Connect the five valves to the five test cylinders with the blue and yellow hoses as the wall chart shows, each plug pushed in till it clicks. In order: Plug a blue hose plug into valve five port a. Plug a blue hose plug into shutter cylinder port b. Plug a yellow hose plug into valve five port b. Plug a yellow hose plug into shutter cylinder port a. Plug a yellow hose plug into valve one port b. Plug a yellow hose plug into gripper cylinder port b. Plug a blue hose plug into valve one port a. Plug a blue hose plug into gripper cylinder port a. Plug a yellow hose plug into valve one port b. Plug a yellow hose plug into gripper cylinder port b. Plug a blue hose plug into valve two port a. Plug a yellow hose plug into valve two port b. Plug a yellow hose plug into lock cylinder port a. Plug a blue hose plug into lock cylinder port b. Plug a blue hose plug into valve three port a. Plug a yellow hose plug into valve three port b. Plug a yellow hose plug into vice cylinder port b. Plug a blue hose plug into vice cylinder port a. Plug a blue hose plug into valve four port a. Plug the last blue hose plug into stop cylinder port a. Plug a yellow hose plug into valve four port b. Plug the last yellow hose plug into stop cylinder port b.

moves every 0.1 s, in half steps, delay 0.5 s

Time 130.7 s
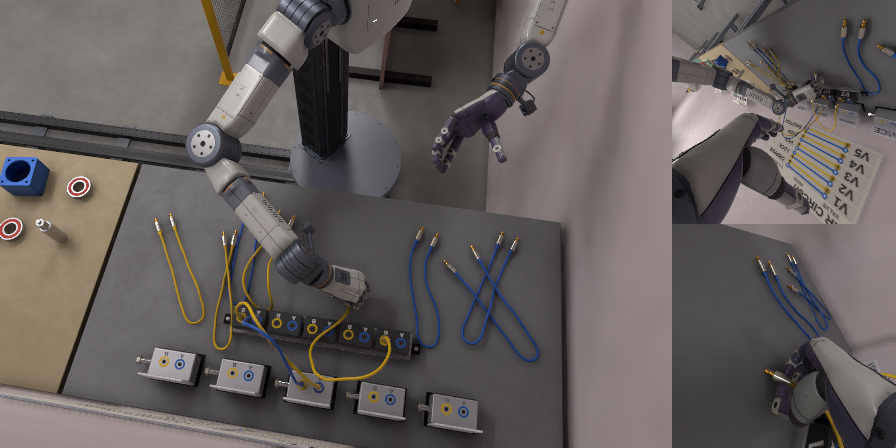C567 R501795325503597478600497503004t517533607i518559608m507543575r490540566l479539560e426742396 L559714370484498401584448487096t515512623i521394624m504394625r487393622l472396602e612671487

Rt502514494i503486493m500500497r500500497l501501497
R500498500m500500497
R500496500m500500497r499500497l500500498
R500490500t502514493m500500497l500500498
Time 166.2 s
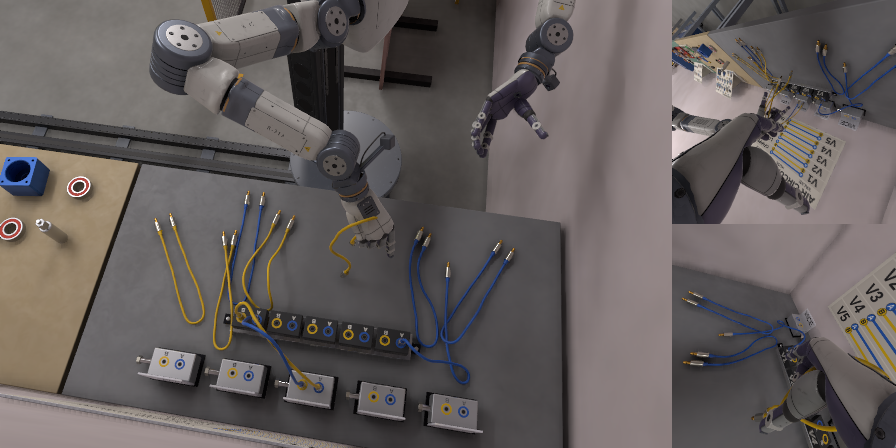C567 R513746346500600500559500419066t515492624i515601625m506544574r490540566l479539560e427673400 L580714381500498400585448501096t515512623i521394624m504394625r487393622l472396602e613671504

hold
hold
hold
hold
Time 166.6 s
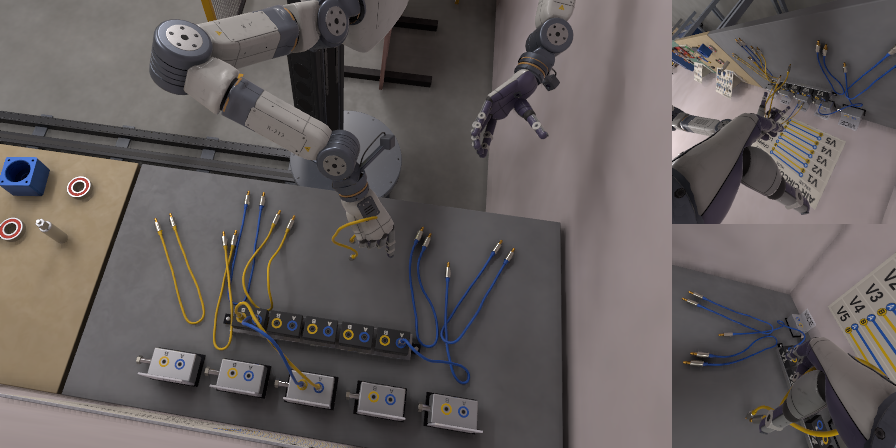C567 R513746346500600500559500419066t515492624i515601625m506544574r490540566l479539560e427673400 L580714381500498400585448501096t515512623i521394624m504394625r487393622l472396602e613671504

hold
hold
hold
Rm501499501
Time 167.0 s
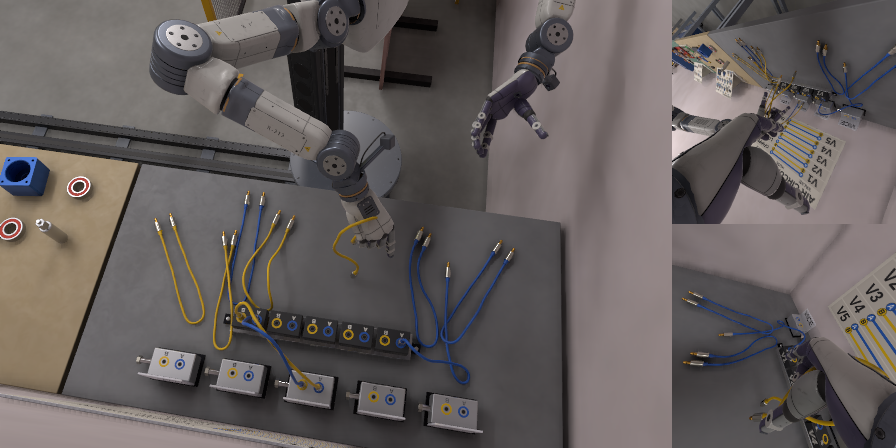C567 R513746346500600500559500419066t515492624i515601625m506544574r490540566l479539560e427673400 L580714381500498400585448501096t515512623i521394624m504394625r487393622l472396602e613671504

hold
hold
hold
Rm499500500
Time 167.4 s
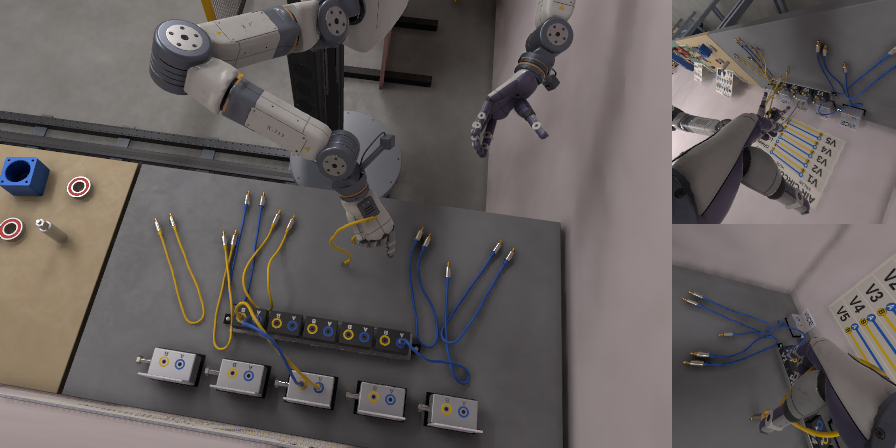C567 R513746346500600500559500419066t515492624i515601625m506544574r490540566l479539560e427673400 L580714381500498400585448501096t515512623i521394624m504394625r487393622l472396602e613671504

hold
hold
Rm500501500
hold
